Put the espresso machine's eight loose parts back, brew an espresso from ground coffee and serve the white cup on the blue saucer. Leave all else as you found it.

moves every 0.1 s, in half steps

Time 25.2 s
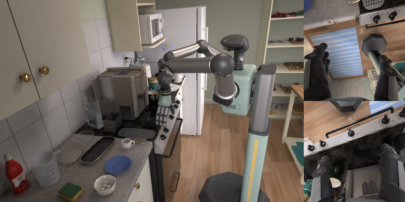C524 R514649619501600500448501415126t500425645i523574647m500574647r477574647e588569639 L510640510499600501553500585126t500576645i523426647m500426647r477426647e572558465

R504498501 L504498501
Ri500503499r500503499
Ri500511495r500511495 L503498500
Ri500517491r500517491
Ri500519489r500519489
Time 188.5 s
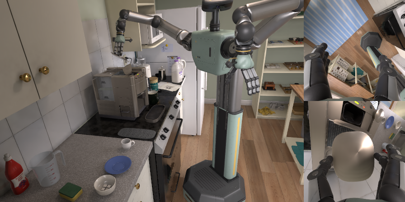C524 R432573650488592463507464407105t500434645i523583643m500557647r477586642e509522703 L592585469499600500455500589126t500576645i523426647m500426647r477426647e662502498

hold
hold
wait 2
R504496501
R507494504
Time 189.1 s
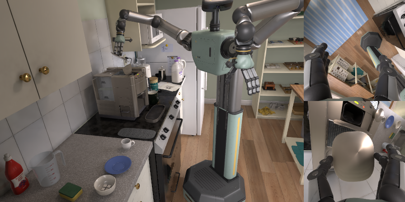C524 R432573650488592463507464407105t500434645i523583643m500557647r477586642e509522703 L592585469499600500455500589126t500576645i523426647m500426647r477426647e662502498

hold
hold
R504498501
hold
hold
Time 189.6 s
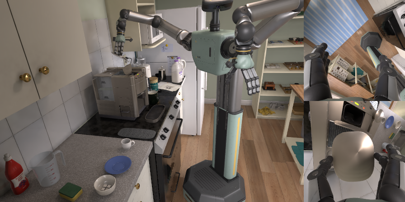C524 R433573651488592463507464407105t500434645i523583643m500557647r477586642e509522703 L592585469499600500455500589126t500576645i523426647m500426647r477426647e662502498

R497498503498510496500
R489502506498524490500
R485504508496532486500
R484504510495536488500
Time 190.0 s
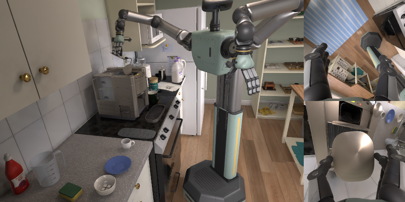C524 R430574652488592463490462408105t500434645i523583643m500557647r477586642e508522701 L592585469499600500455500589126t500576645i523426647m500426647r477426647e662502498

R484504510495536488500
R485504511495536488500
R485504511496536486500
R484504510496536486500
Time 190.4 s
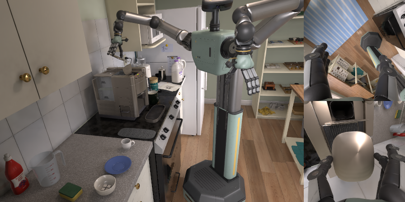C524 R426575654488592464462462416105t500434645i523583643m500557647r477586642e505523698 L592585469499600500455500589126t500576645i523426647m500426647r477426647e662502498

R485504508495534488500
R484504510495534488500
R484504510495536488500
R485506508495536488500
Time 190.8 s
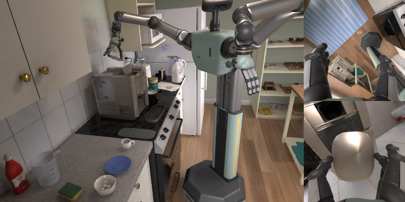C524 R422576655488592464440464428105t500434645i523583643m500557647r477586642e503523695 L592585469499600500455500589126t500576645i523426647m500426647r477426647e662502498

R485506511495534488500
R485506511495534485500
R485506508496536486500
R485506508495536488500
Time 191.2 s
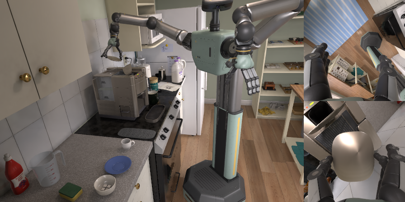C524 R418578657488592463420469449105t500434645i523583643m500557647r477586642e500523690 L592584469499600500455500589126t500576645i523426647m500426647r477426647e662502498

R485506508495534488500e490496475
R486508509495534488500e490494475
R488508508495534488500e492498479
R486510509495536488500e486506474
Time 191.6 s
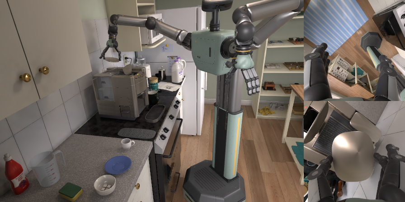C524 R414580659488592463405478476105t500434645i523583643m500557647r477586642e498523685 L592585469499600500455500589126t500576645i523426647m500426647r477426647e662502498

R486510509495536488500e484508473
R488512508495536488500e484508475
R489512506495534488500e486508477
R490514505495534488500e489510482
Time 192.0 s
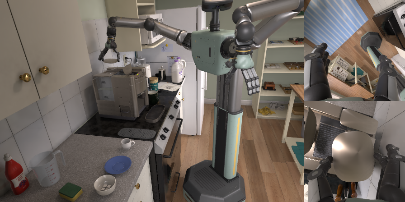C524 R410583660488592463401488503105t500434645i523583643m500557647r477586642e495525681 L592584469499600500455500589126t500576645i523426647m500426647r477426647e662502498

R495516506495536488500e489512488
R496516504495536488500e488514487 L504498501
R496522504496528489500e490518494
R500532503498518493500
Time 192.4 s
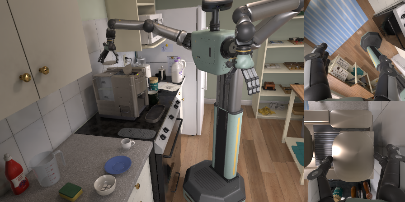C524 R408587661488592464404498528105t500434645i523583643m500557647r477586642e493528679 L592584469499600500455500589126t500576645i523426647m500426647r477426647e662502498

R501526501
R503510503500504500500
hold
hold
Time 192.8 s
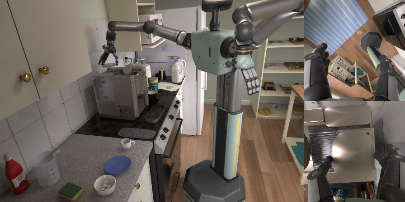C524 R408591662487592464405499532105t500434645i523583643m500557647r477586642e493530682 L592584469499600500455500589126t500576645i523426647m500426647r477426647e662502498

hold
hold
hold
R504500498
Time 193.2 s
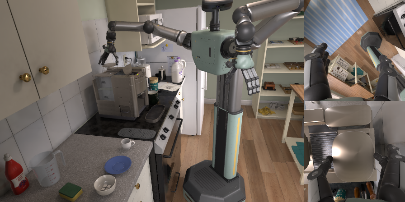C524 R408591662487592464405499532105t500434645i523583643m500557647r477586642e493530682 L592585469499600500455500589126t500576645i523426647m500426647r477426647e662502498

hold
hold
hold
R504500498499498499500
R501502496
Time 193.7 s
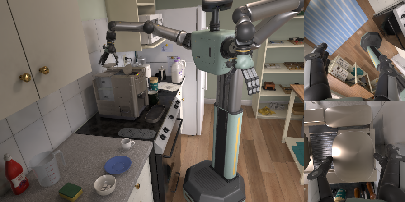C524 R408591661488592464405500532105t500434645i523583643m500557647r477586642e493530681 L592584469499600500455500589126t500576645i523426647m500426647r477426647e662502498

R498504493
R498504490
R499504492500498500500
R503506497
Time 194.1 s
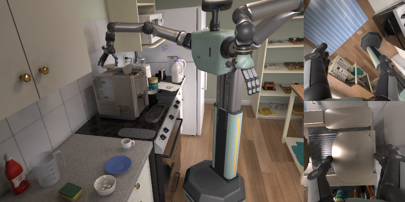C524 R407593659488592463405500531105t500434645i523583643m500557647r477586642e492531678 L592585469499600500455500589126t500576645i523426647m500426647r477426647e662502498

R503508500
R504508501
R504508501
R504508501
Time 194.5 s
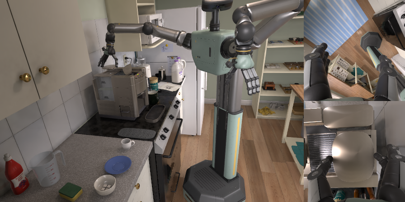C524 R407595659489592463405500530105t500434645i523583643m500557647r477586642e492532679 L592584469499600500455500589126t500576645i523426647m500426647r477426647e662502498

R503510500
R504510498
R506510500
R504498501
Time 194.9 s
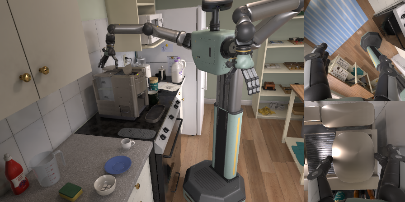C524 R407597659488592463405500530106t500435645i523583643m500558647r477586642e492533681 L592584469499600500455500589126t500576645i523426647m500426647r477426647e662502498

hold
hold
hold
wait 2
Rt500504501m500492501
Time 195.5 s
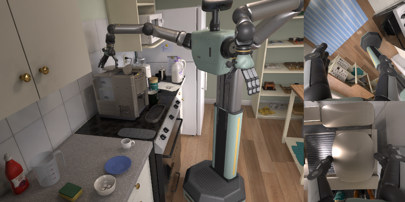C524 R407596659489592463405500530105t500435645i523583643m500558647r477586642e492533680 L592585469499600500455500589126t500576645i523426647m500426647r477426647e662502498

Rt500502500m500497500r500502499
Rt500499500m500501500r500501500
hold
Rt500499500m500501500
Rt500499500m500501500r500499500
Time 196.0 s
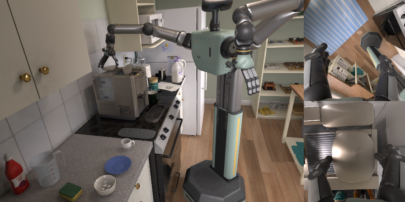C524 R407597659489592463405500530109t500433645i523583643m500560646r477587641e492533680 L592584469499600500455500589126t500576645i523426647m500426647r477426647e662502498

Rt500498500i500502499m500503500r500501499
Rt500495500i500507496m500508500r500506496
Rt500494500i500513492m500510500r500511493
Rt500497500i500513491m500507500r500512491
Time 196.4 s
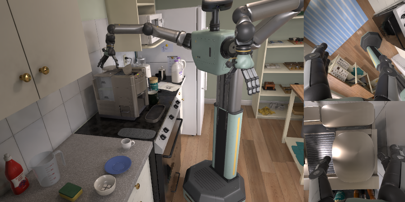C524 R407597659489592463405500530124t500427644i523592637m500569646r477594637e492533680 L592584469499600500455500589126t500576645i523426647m500426647r477426647e662502498

Ri500511492r500509493
Rt500501500i500508494r500507494
Ri500505496
hold
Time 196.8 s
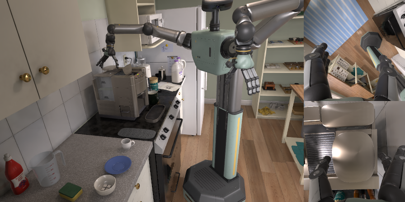C524 R407597659489592463405500530124t500428645i523602630m500570646r477602630e492533680 L592584469499600500455500589126t500576645i523426647m500426647r477426647e662502498

R506496500
R517478496i500501499
R531458492
R538446491
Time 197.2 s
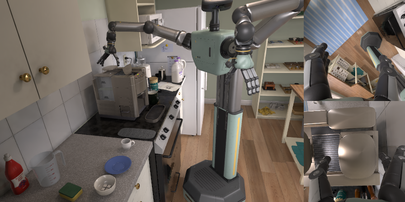C524 R410591658488592463405500530124t500428645i523601631m500570646r477602629e494530684 L592585469499600500455500589126t500576645i523426647m500426647r477426647e662502498

R538448491i500502498
R525466493
R511488496
hold
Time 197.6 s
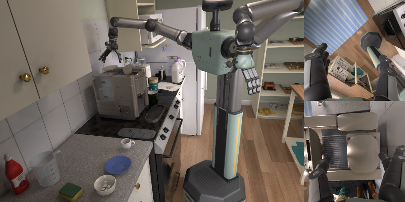C524 R414585657488592463405500531124t500428645i523601631m500570646r477602629e497527687 L593584469499600500455500589126t500576645i523426647m500426647r477426647e662502498

R501500499499500499500
hold
hold
hold
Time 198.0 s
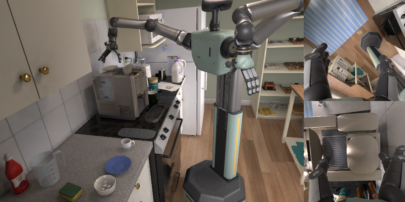C524 R414585657489592463405501531124t500428645i523601631m500570646r477602629e497527687 L592585469499600500455500589126t500576645i523426647m500426647r477426647e662502498

R504498501
Ri500501498r500499500
Rt500499500i500495503m500501500r500493505
Rt500498500i500486509m500502500r500484511
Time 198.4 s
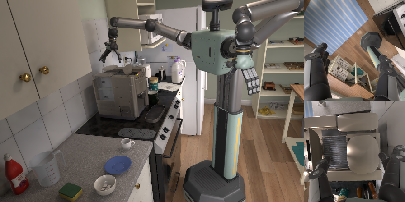C524 R414585657489592463405501531125t500428645i523596635m500571646r477598632e497527687 L592585469499600500455500589126t500576645i523426647m500426647r477426647e662502498

Rt500497500i500480512m500503500r500477514
Rt500497500i500485508m500503500r500479512
hold
Ri500500499
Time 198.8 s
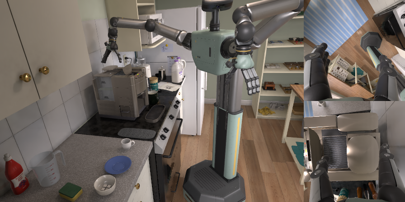C524 R414585657489592463405501531126t500424644i523573649m500574646r477576646e497527687 L592584469499600500455500589126t500576645i523426647m500426647r477426647e662502498

Ri500503497
Ri500505497
R517494483t500501500i500501497m500499500r500498500
R545484449
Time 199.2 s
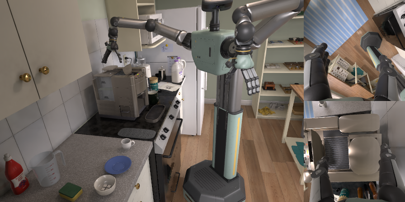C524 R416585654489592463405501531126t500425645i523572649m500574646r477573647e497527689 L592585469499600500455500589126t500576645i523426647m500426647r477426647e662502498

R567478421t500501500i500500498r500499500e529498552
R578484412e524502542
R577496410503490503500e513506525
R571510413508472509500e503502508
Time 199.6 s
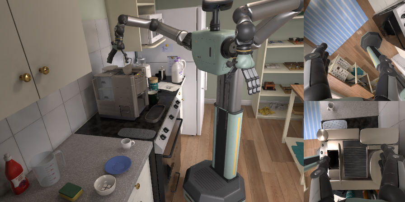C524 R432583635488593465403498525126t500426645i523573647m500573646r477573646e503528699 L593584470499600500455500589126t500576645i523426647m500426647r477426647e662502498

R568520414512456513500e498496493
R564528418514446515500e492494482
R562532424514442515500e488492474
R562538427514442515500e487490470
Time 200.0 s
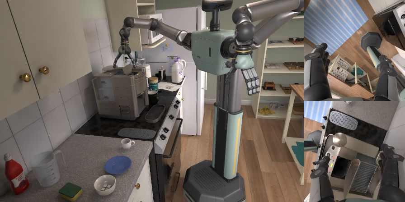C524 R444588620490595470401487490126t500426645i523573647m500573646r477573646e502526696 L592585469499600500455500589126t500576645i523426647m500426647r477426647e662502498

R562544430514440515500
R558548431515440513500
R558554431513440512500
R555556431512440511500e479492442
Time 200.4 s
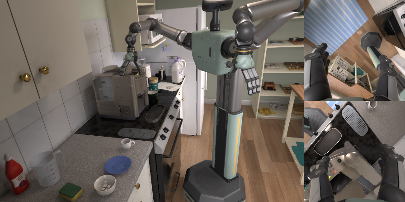C524 R458601602493597478421481442126t500426645i523573647m500573646r477573646e498525687 L593585469499600500455500589126t500576645i523426647m500426647r477426647e662502498

R553560434512440511500
R551562439513440509500
R550562440512442508500
R550564440512442508500
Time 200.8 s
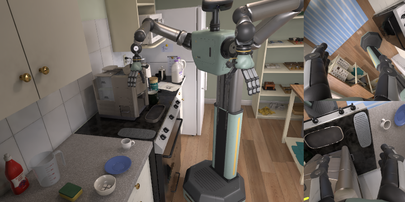C524 R468613590495599484451484414126t500426645i523573647m500573646r477573646e493524672 L592585469499600500455500589126t500576645i523426647m500426647r477426647e662502498

R552568442512440505500e485506412
R547570443510438504500e489508407
R546570445510440504500
R545572446510440504500
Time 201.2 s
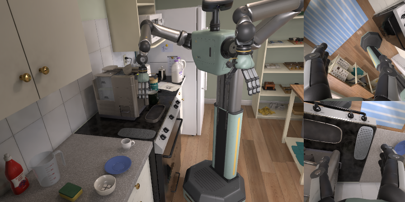C524 R479631576498600492501492400126t500426645i523573647m500573646r477573646e490526652 L593585469499600500455500589126t500576645i523426647m500426647r477426647e662502498

R545574446509440502500
R544572448510440501500
R545576449508446499500e511534403
R545580449506460500500
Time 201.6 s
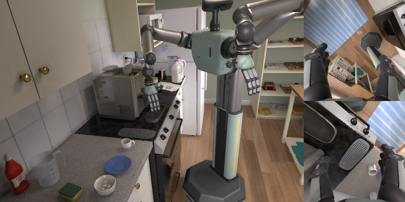C524 R489648564500600499542499409126t500426645i523573647m500573646r477573646e491534631 L593585469499600500455500589126t500576645i523426647m500426647r477426647e662502498

R541578451503476500500
R537568458500490500500
R530556466
R525544474
